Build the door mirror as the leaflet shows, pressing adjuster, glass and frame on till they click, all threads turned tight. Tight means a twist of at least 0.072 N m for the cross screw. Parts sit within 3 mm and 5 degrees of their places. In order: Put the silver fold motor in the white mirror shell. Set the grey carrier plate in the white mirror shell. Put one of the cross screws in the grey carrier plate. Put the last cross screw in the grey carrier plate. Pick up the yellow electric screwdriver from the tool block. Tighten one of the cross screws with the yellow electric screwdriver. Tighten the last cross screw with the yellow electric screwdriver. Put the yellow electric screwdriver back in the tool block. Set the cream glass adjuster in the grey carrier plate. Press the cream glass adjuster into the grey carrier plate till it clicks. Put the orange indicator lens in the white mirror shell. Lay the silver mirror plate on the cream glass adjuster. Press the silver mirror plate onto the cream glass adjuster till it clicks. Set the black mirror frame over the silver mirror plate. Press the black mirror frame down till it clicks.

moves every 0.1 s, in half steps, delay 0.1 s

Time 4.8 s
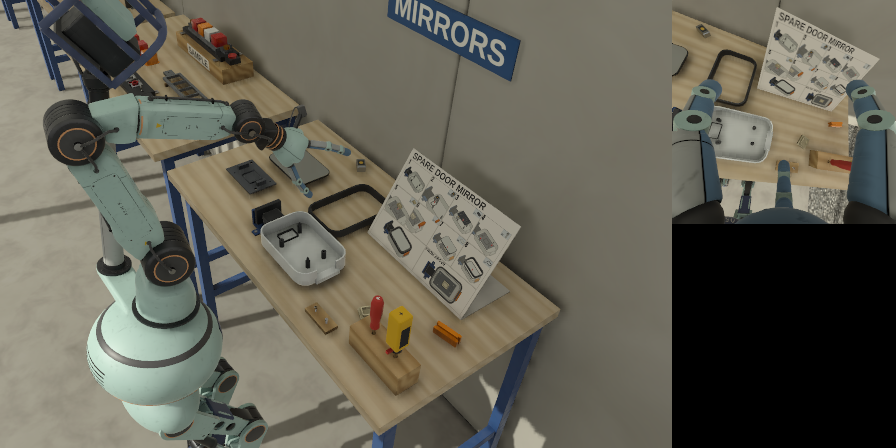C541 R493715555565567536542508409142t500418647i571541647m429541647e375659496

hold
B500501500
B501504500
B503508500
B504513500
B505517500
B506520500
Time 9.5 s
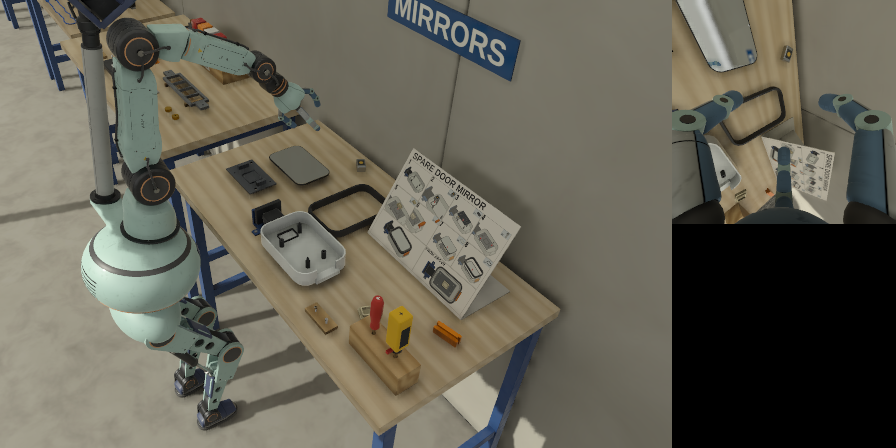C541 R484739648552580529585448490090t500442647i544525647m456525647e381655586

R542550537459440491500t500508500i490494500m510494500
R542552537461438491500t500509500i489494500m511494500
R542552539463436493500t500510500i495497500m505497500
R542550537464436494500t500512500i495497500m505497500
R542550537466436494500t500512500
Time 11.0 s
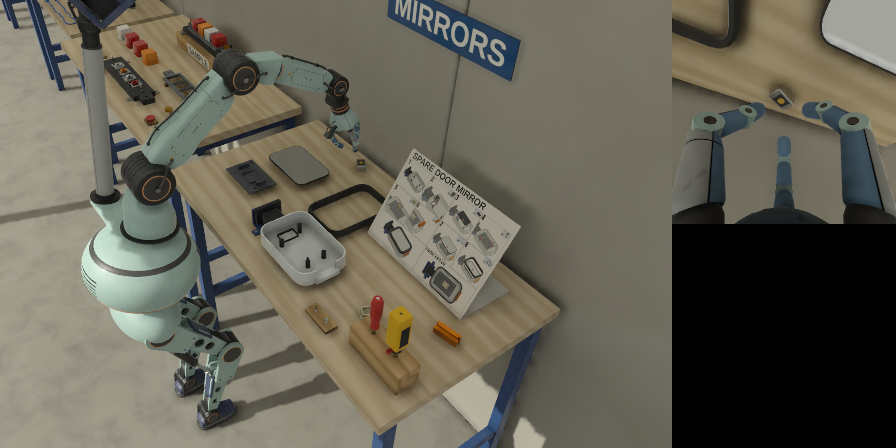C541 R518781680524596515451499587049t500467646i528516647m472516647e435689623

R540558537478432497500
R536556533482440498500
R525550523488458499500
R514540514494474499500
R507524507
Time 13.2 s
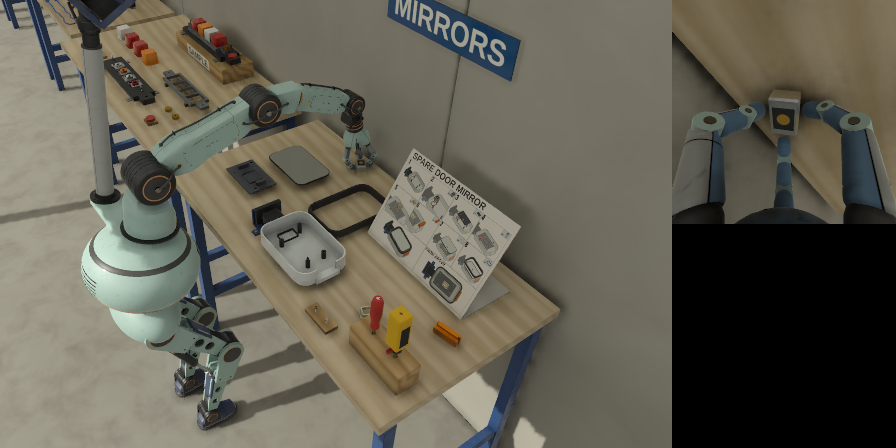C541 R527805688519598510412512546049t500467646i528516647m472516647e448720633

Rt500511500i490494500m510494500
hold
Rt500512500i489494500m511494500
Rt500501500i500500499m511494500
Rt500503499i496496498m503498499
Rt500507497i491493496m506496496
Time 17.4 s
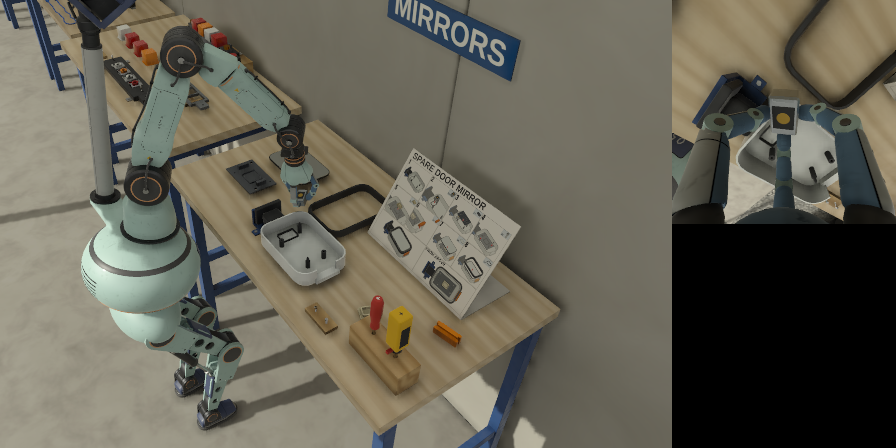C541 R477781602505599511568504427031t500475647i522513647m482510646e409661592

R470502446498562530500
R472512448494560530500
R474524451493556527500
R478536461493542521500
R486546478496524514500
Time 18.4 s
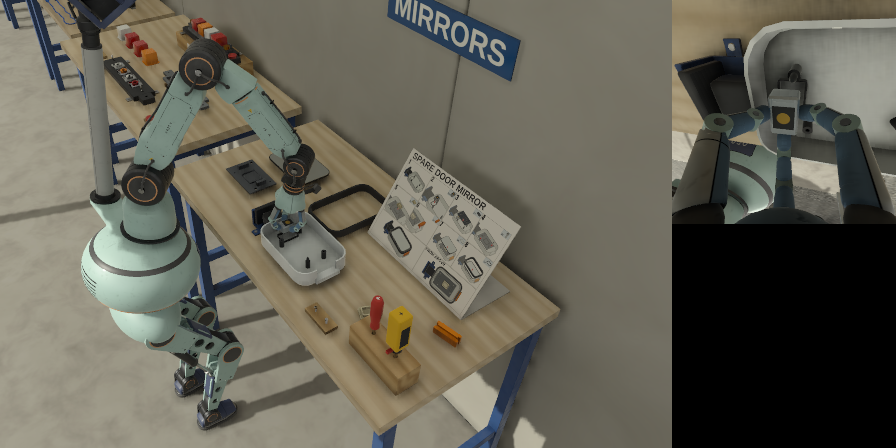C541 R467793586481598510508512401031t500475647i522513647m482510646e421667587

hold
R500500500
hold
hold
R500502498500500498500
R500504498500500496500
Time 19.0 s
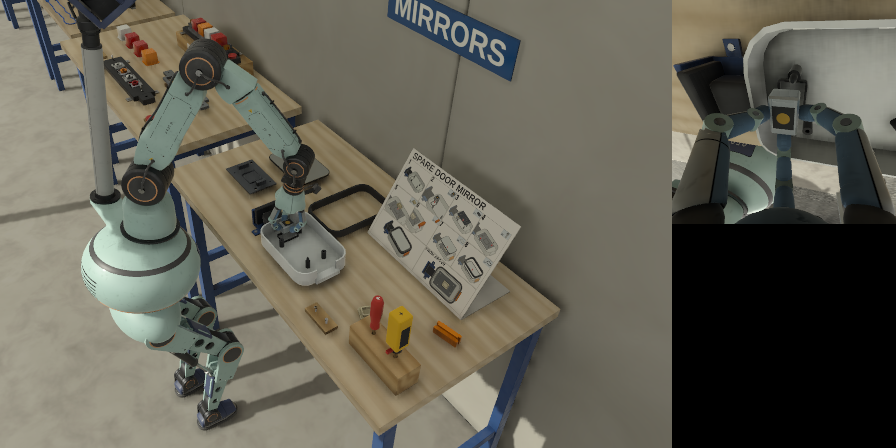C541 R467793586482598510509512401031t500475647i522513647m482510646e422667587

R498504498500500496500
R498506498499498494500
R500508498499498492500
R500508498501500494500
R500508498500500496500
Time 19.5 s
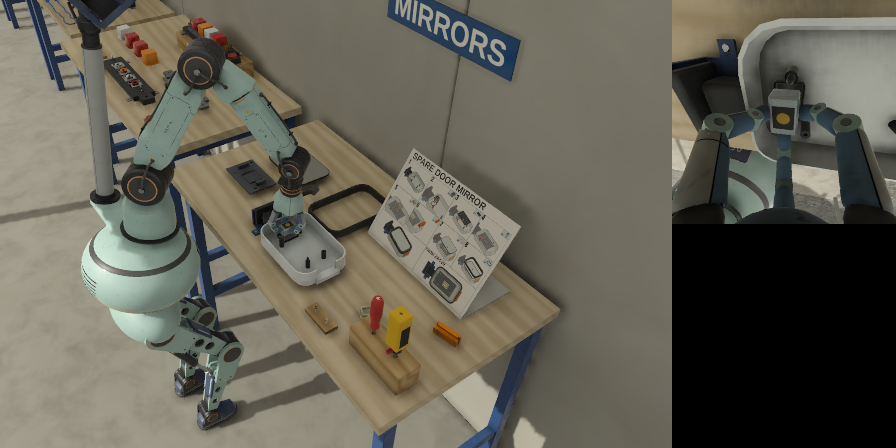C541 R467795586487599510510511401031t500475647i522513647m482510646e421666587

R500510498
R498510500
R498510500
R500510500
R500510500
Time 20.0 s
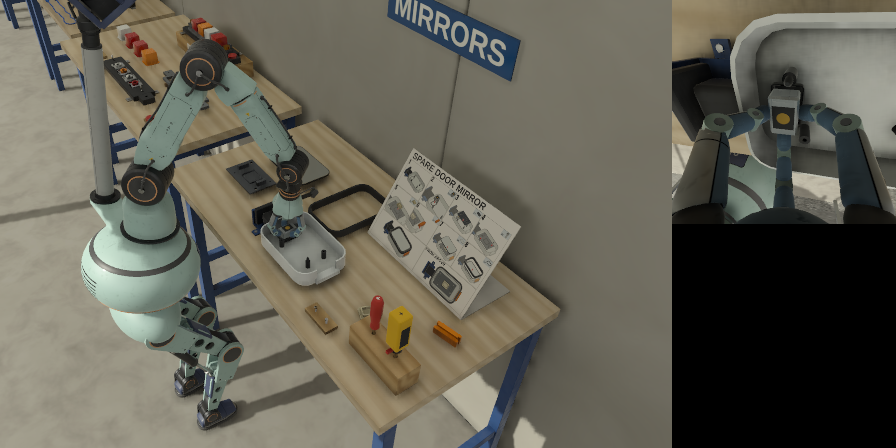C541 R467798585488599510510511401031t500475647i522513647m482510646e422667587

R500510500
R500508500
R500506500
hold
R500500500
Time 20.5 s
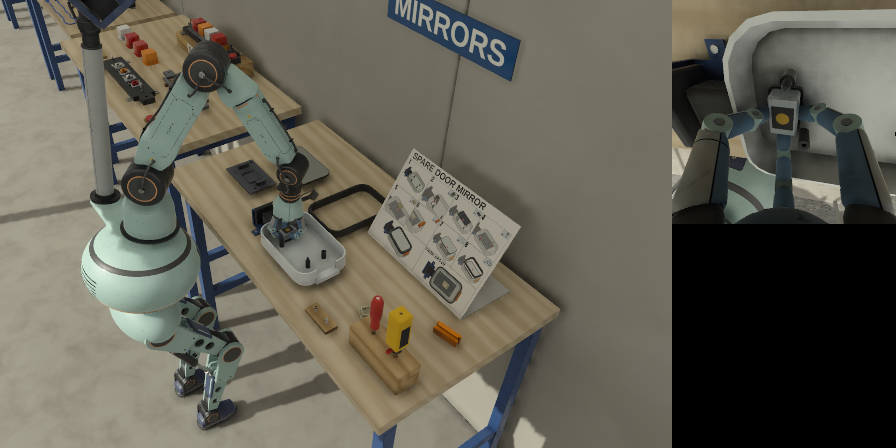C541 R467799585488599510510511401031t500475647i522512646m482510646e424668587

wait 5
Rt500508497i493492497m502498499
Rt500502499i498498499m501500500
R500498502t500499500i501501500m499501500
Rt500498500i502501500m498501500
R500500500t500498500m498501500
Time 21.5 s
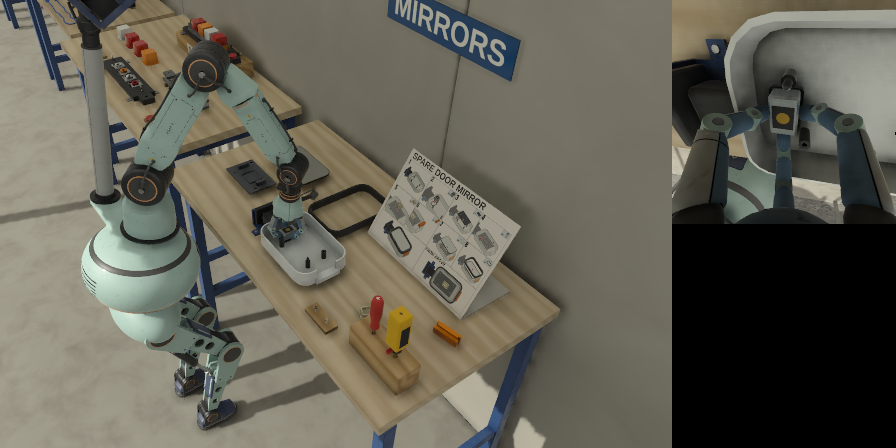C541 R467799585488599510510511401034t500474647i523514646m481510646e423668587

hold
Ri501500500
R500498500
R500488500
R500458500i499499500
R500432500m497502500
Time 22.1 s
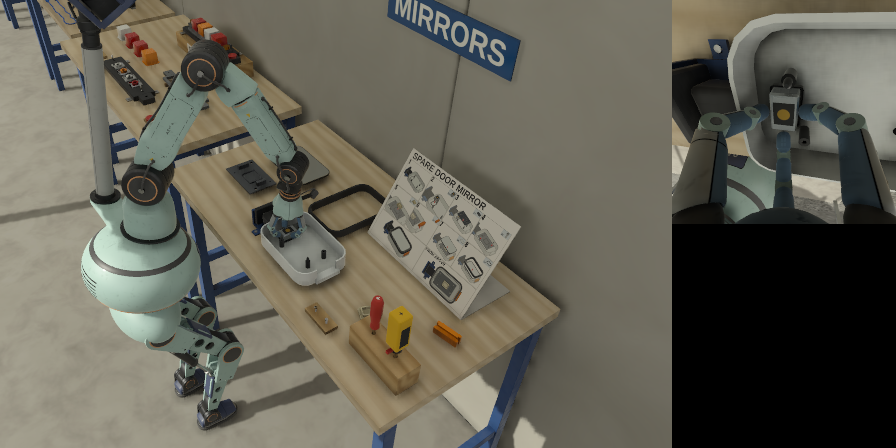C541 R467797585488599510510511401037t500472647i524514646m480511646e423667587

R500432500i499500500
R500448500
R500474500
Rt500501500
Ri501500501
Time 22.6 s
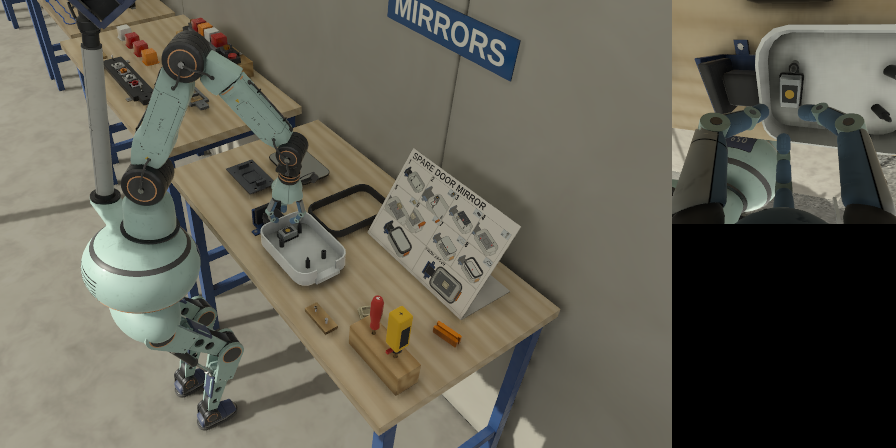C541 R467784585488599510510511401038t500472647i523514646m477513646e412662587

hold
Rt500499500i502501501m499501501
Rt500485503i513507503m487508504
Rt500455501i538522501m462523502
Rt500433490i558534490m440535490
Rt500435479i559534479m440535479
Rt500458478i541523478m459523478
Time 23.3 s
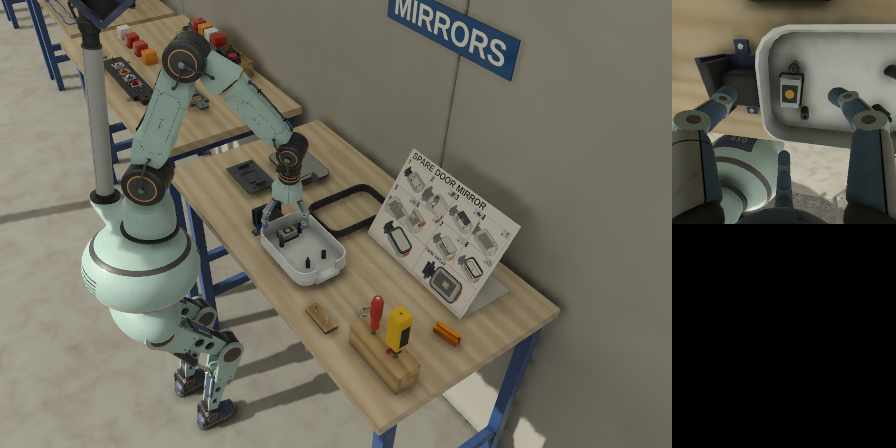C541 R467784585488599510510511401139t500421646i566538647m434538648e412662587

Rt500483488
hold
Rt500493494i502502498
Rt500497496
hold
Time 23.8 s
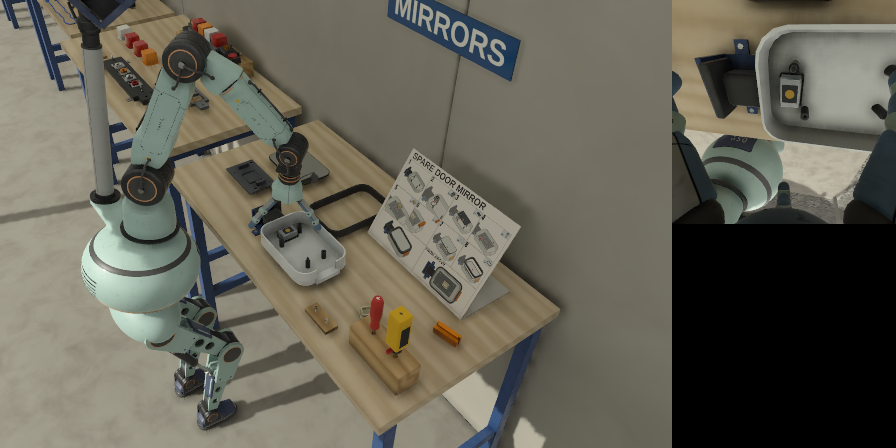C541 R467784585488599510510511401142t500392629i595555629m404555629e412662587

R500496502t500505504i494496504m506497504
R488478513500490496500t500512510i489493509m512494509
R473462527499476490500i489493508m512494508
R449464552498456484500t500514510i489494508m511494508
R430472576496438479500t500506504i492496506m508495506
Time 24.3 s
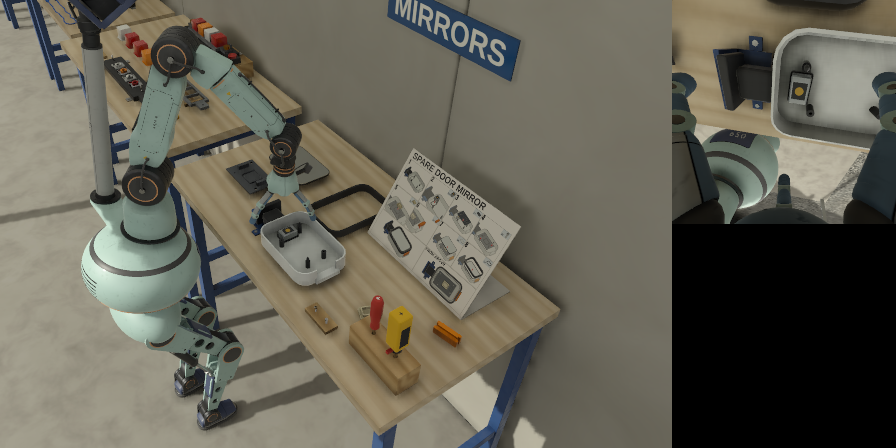C541 R463779590492599508523510403142t500402636i585549636m415549636e406660589

R425482588496430479500t500504503m504497504
R427490590496426481500t500499499i499500500m500499500
R434498595498424484500t500504502i495497503m505497503
R444504600500424486500t500502502i499499501m501499501
R453512605501422488500t500502502i496497503m504498503
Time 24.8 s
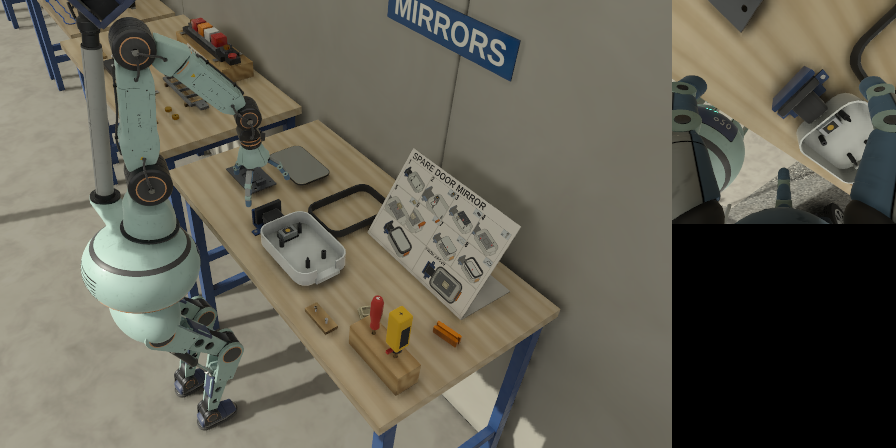C541 R444775614507600504580497440142t500408640i578545641m421545641e381655587

R463520610501420490500t500504502i492495504m508496504
R472532615499422494500t500501500i501501500m499501500
R482542619496422498500t500500499i503502498
R494552618492424499500t500498499
R500560615490428501500
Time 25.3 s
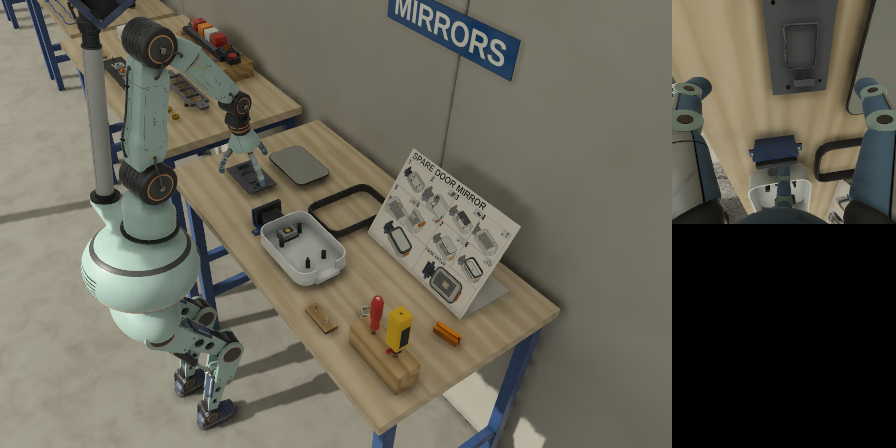C541 R436783644510599507599490510142t500410641i577545642m422545643e390656593

R503566607492436503500
R505566591494446503500
R505556561496464503500
R502544531498480502500
R503528512
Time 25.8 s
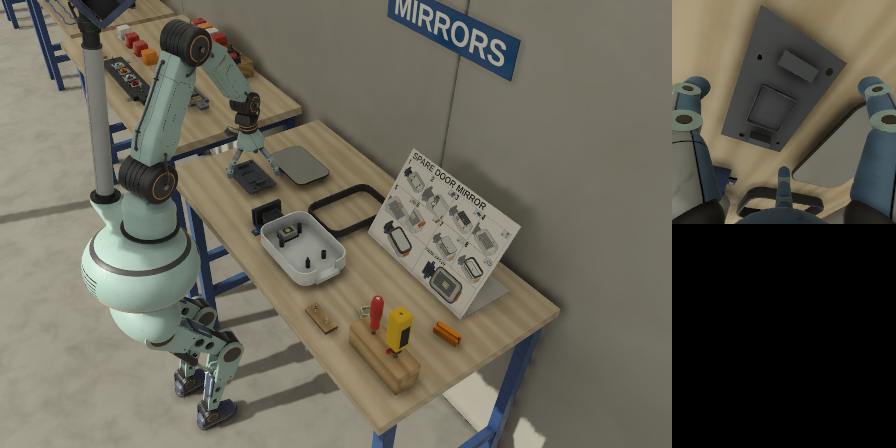C541 R436799667505600503583494556142t500409641i579545641m421545642e405667618

R502512504502498500500
R500504500
hold
hold
R502510498
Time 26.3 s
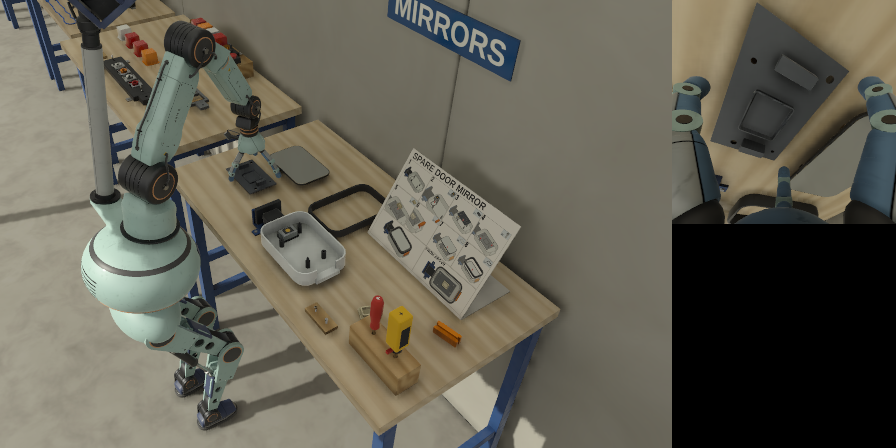C541 R436801668505600504581494558142t500409641i579545641m421545642e407670621

R504520497
R502522496498500502500
R500518498
R500514500
R500510500
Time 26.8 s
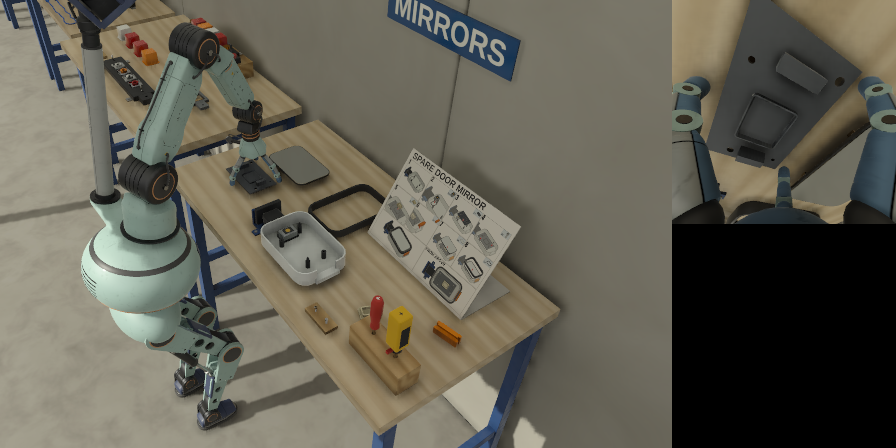C541 R436806667504600502581495558142t500409641i579545641m421545642e409672623

hold
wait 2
Rt500513505i491495505m513492504
hold
Ri491495505m511494504
Ri493496502m509495501
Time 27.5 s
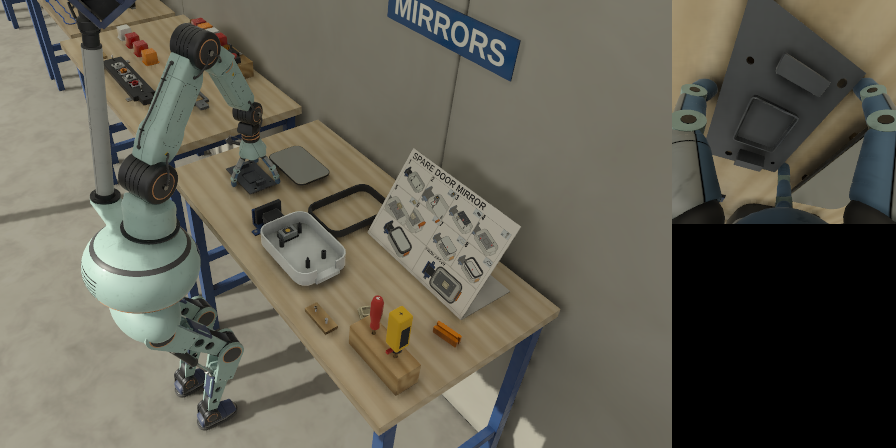C541 R436807667504600503581495558142t500418645i573542644m430540645e409672624

Ri488493501m512493501
Rt500493498i489493500m511493500
Rt500491497i489493500m498500500
Ri490493500
Ri489493500
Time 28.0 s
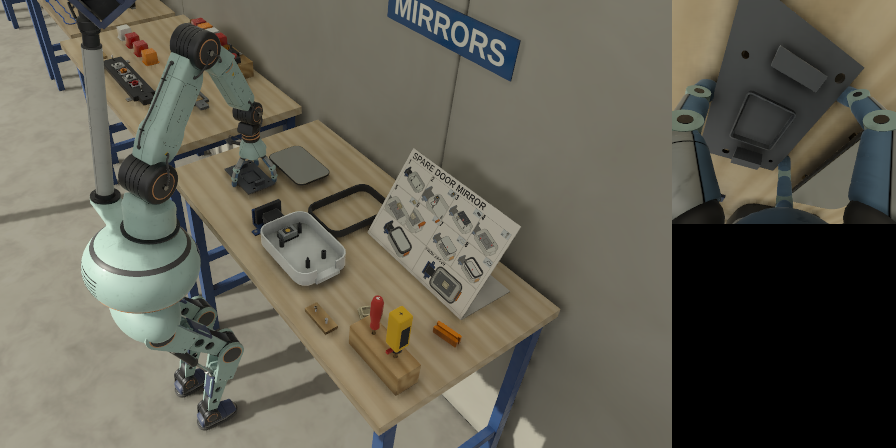C541 R436807667504600503581495558132t500415644i559534646m441535646e409672624

Ri489493500
Rt500512504i497498500m505497501
Rt500517506i493495501m512494502
Rt500520506i488491501m518490503
Ri484488500m516490502
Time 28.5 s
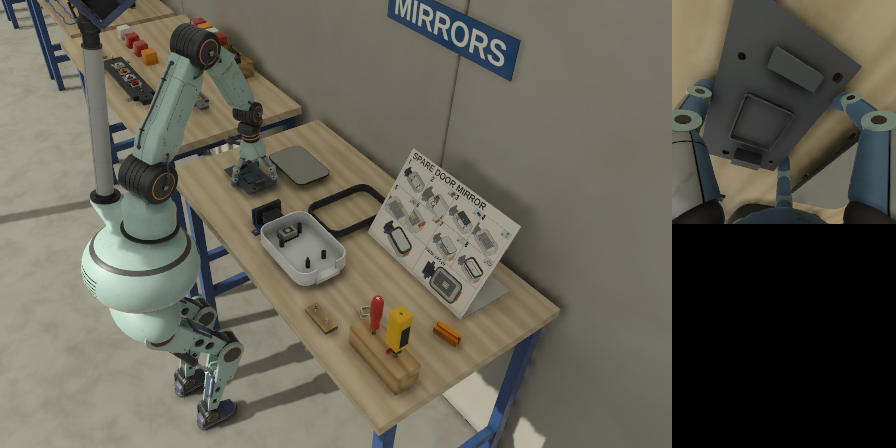C541 R436807667504600503581495558127t500417645i552532646m439536647e409672624

Ri484487500m512489502
Rt500515504i488487500m509489501
Rt500516504i492487500m507489501
hold
Ri494486500
R500494500
R500482500t501517505m505489501
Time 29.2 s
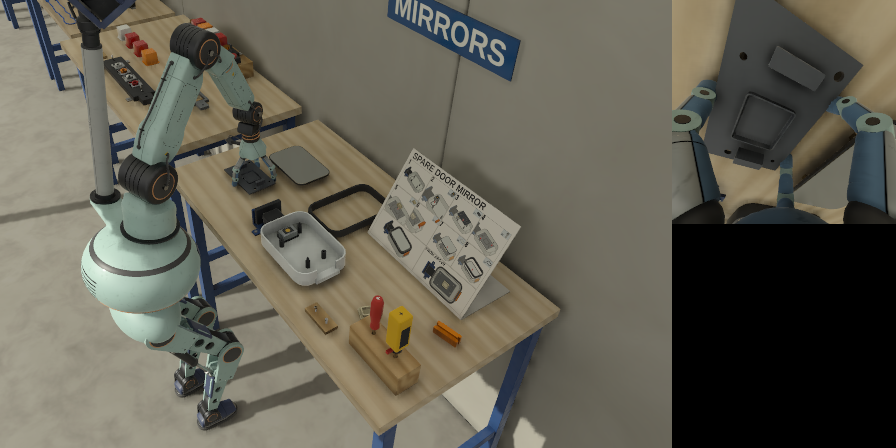C541 R436807667504600502581495558119t500417645i546532647m446536648e409672624

R505466489502502496500
R514450469505502495500
R524436449507500491500
R535428430510500487500
R540426416512500485500t501517505i494485500m504489501
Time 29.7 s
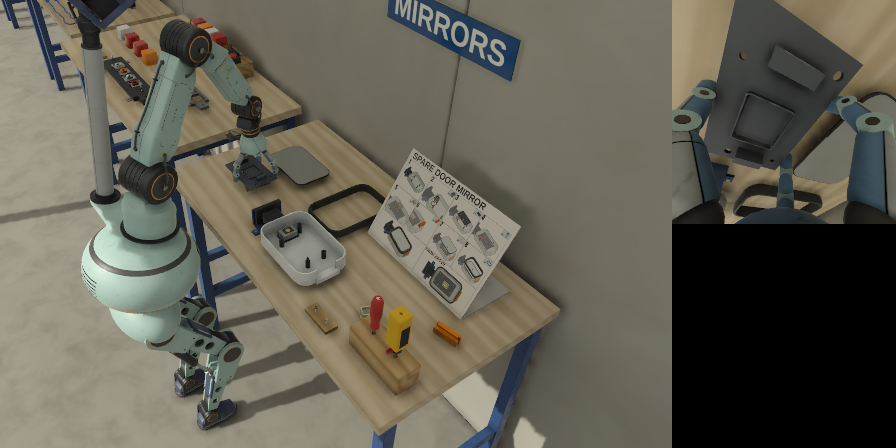C541 R440796661508599506581490557120t500417645i546531647m446535648e404665614

R541432410510502485500
R545440407508502487500
R548448405504502486500t501517505i495485499m503489501
R550458401499502488500t501517505
R551470395497502492500t501517505m502490501
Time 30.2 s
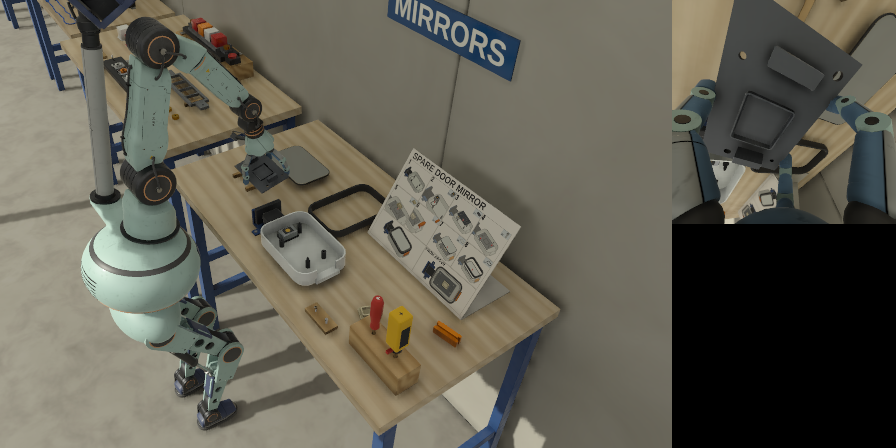C541 R452779637522596515580474554120t500416645i546531647m445535648e390656592

R553482392493502495500t501518505m502490501
R555494392490504499500t501518505
R557508394490504503500t502518505
R557520394491502507500t502518505
R557530394490502513500t502518505m501489500
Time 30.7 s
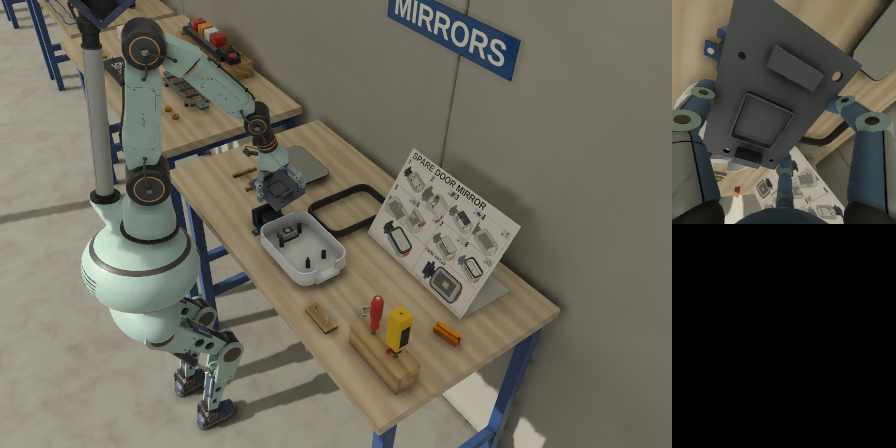C541 R467775609525596510580473554120t500416644i546530647m445534648e388656590

R555538398492502517500t502518505
R552546403494502519500t502518505
R547552413494502519500t502518506
R539552430494500515500t502518506
R526546455497500510500t502518505i496486500
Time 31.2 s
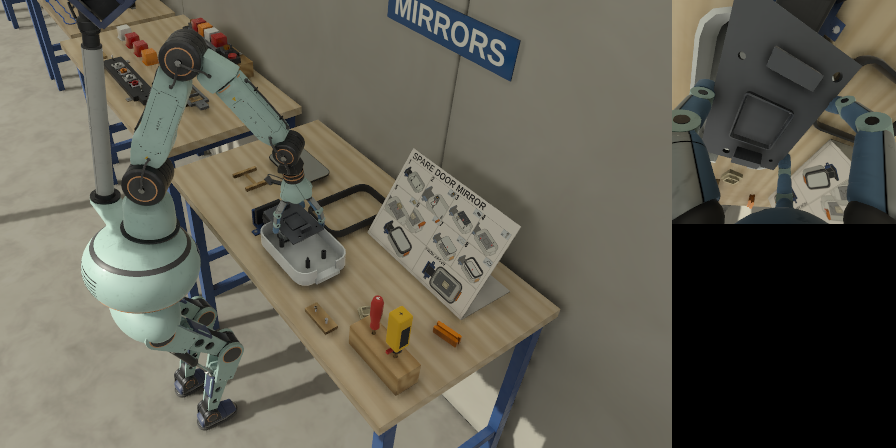C541 R481785582510599505583489554120t500416644i545530647m444533648e413663587

R513536475497500506500t502518505m501490501
R505522491t502518505
R500510498t502518505
R500504500t502518505
Rt502518505
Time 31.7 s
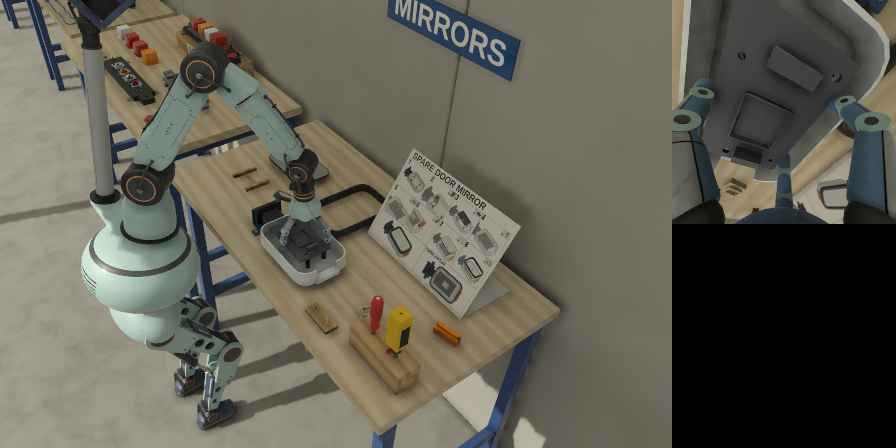C541 R484793575505600503583494555120t500415644i545530647m444533648e423668585

Rt502518505
Rt502518505
Rt502518505
Rt502518505
Rt502518505
Rt502519505
R500500500t502519505
R504502502498498502500t502519505
R504504502t502518505
R504508502498498502500t502518505
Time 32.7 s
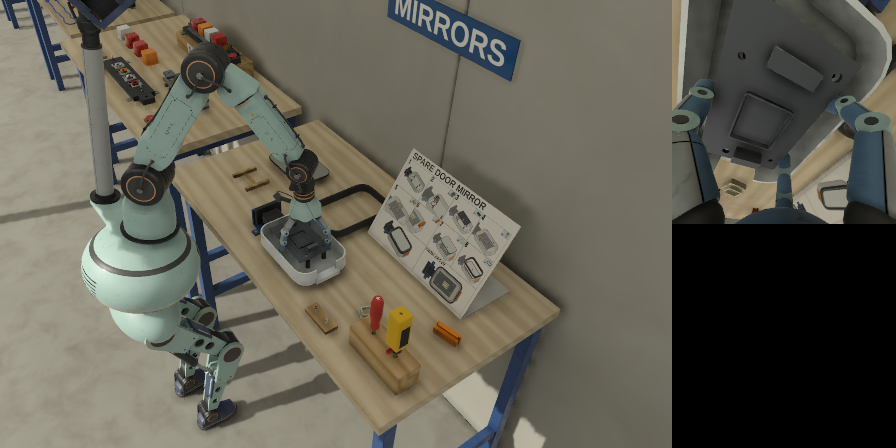C541 R485794575505600502583495555120t500416644i545530648m444533648e424668585

R502510500t502518505
R500510500t502519505
R500510500t502519505
R500510500t502519505i496486499
R500510500t502519505
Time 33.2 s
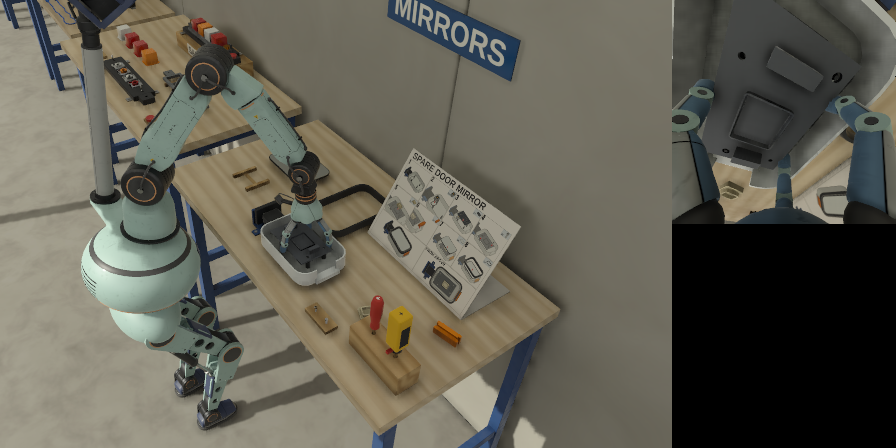C541 R485797576504600501583496556120t500416644i545530648m444533648e426669585

R500510500t502519505
R500506500t502519505
R500502500t502519506
Rt502519506
Rt502519505
Rt502519505
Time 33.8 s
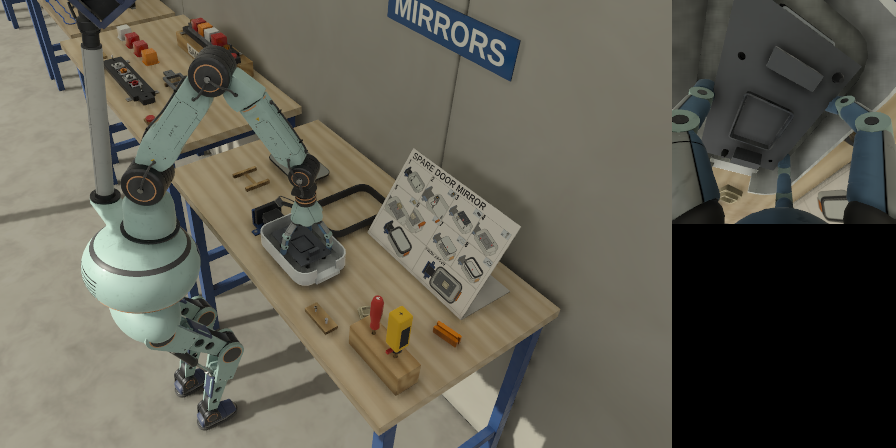C541 R485799576504600501583496556120t500415644i545530647m444533648e427670585

Rt501509503i497495500m501496500
Rt500499500i500500501m500499500
Rt500498500i502501500m498501500
Rt500496499i504501500m496502500
Rt500495499i516507499m489506500
Rt500491495i534515494m478512494
Rt500495497i528512495m485508495
Rt500503501i516507496m492504496
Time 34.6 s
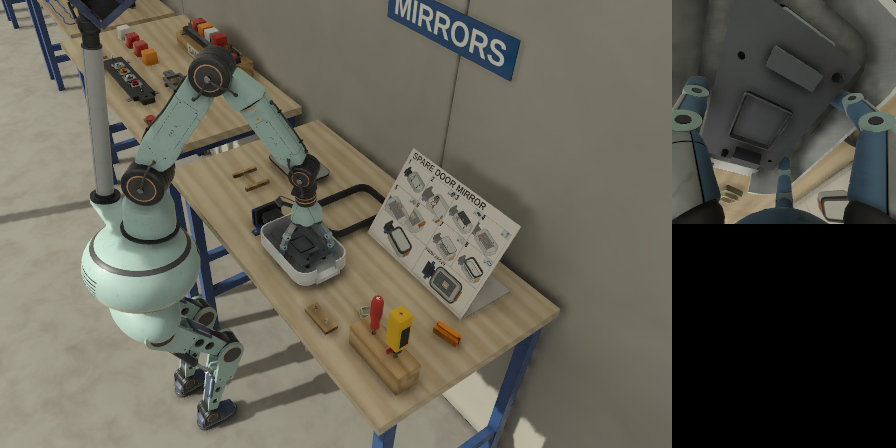C541 R485799576504600501583496556142t500408642i560538647m432540647e427670585

Ri503501499
Rt500506503i500499500
hold
hold
R500498500
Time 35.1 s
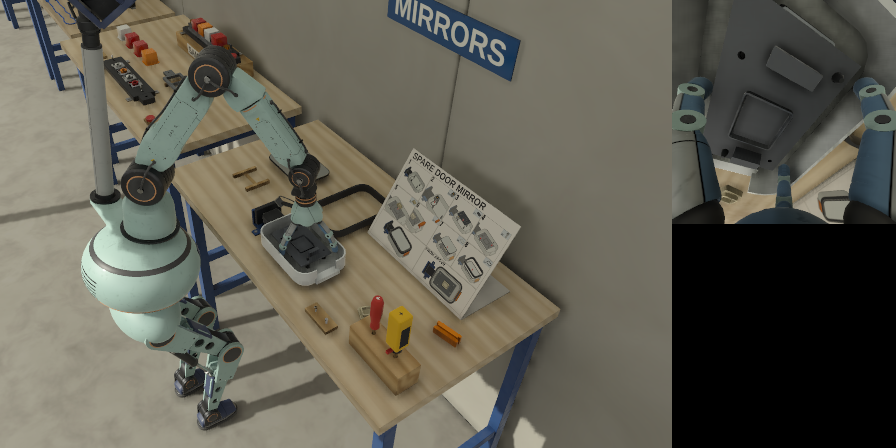C541 R485799576504600501583496556142t500412643i576544644m425544643e427670585

hold
R500484500
R500462500
R500452500
R500456500
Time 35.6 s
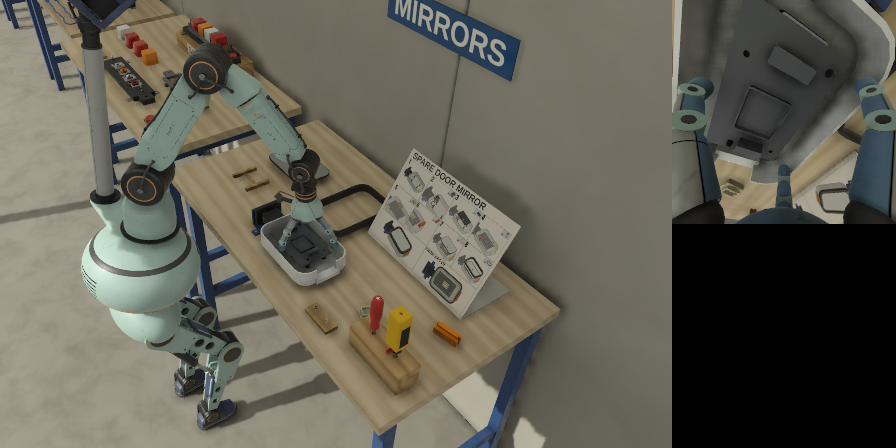C541 R485793576504600501583496556142t500412643i576544644m425544643e424668585

R500472500
R500490500
hold
R500500500
hold
R501490494498502498500t500511503i489494503m509495503
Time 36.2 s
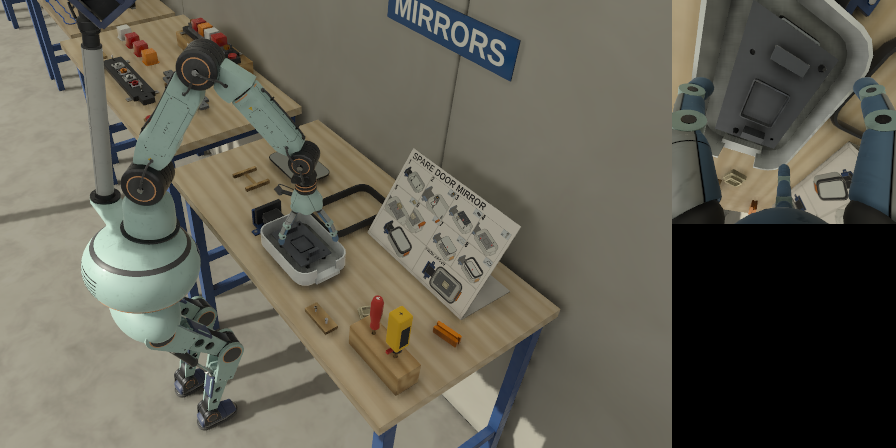C541 R485788576504600501583496556142t500412643i576544644m425544643e420666585

R502474484498504496500
R503470462497508490500t500509503i492495503
R504482432496514481500t500504501i488493501m511493501
R509494410495520477500i489494500m512493500
R509500404496522481500t500504500i490494500m511494500
